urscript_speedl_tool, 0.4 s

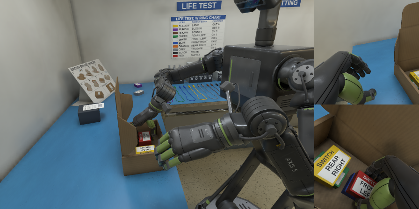R -74 422 660, 0 100 0, -99 0 -17, 48, tips 15 11 125, 21 74 126, 4 74 126, -13 73 122, -27 72 109. L 27 287 378, -34 83 43, 93 25 25, 35, tips 14 -22 124, 21 -72 125, 4 -72 125, -13 -72 122, -27 -75 109. Base. Camera 1365, -2 38 93, 100 4 0

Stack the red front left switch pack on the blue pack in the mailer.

speedl(in_tool([-0.001, -0.001, -0.077, 0.00, 0.00, 0.00]), a=5) # right
rq_move(44) # right
set_thumb([0.000, -0.043, 0.000]) # right
set_index([0.000, 0.055, 0.000]) # right
set_middle([0.000, 0.056, 0.002]) # right
set_ring([-0.001, 0.050, 0.003]) # right
set_little([0.000, 0.057, -0.004]) # right
speedl(in_tool([0.014, -0.032, 0.011, -0.07, 0.09, 0.00]), a=5) # left
rq_move(158) # left
set_thumb([0.000, 0.000, 0.000]) # left
set_index([0.000, 0.000, 0.000]) # left
set_middle([0.000, 0.000, 0.000]) # left
set_ring([0.000, 0.000, 0.000]) # left
set_little([0.000, 0.000, 0.000]) # left
set_base([0.000, 0.000, 0.000])
